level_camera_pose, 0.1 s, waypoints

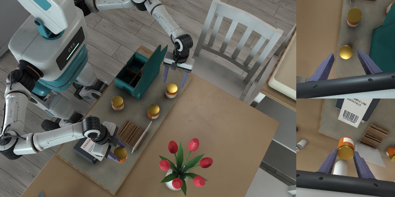R -81 1249 322, 32 94 -10, 31 0 95, 53. L 165 1290 681, -6 98 -19, -95 0 30, 76. Base. Camera 1428, 3 91 42, 100 -3 0
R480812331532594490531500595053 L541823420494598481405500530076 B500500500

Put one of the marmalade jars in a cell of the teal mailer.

R471812352533594490531499595043 L541822420
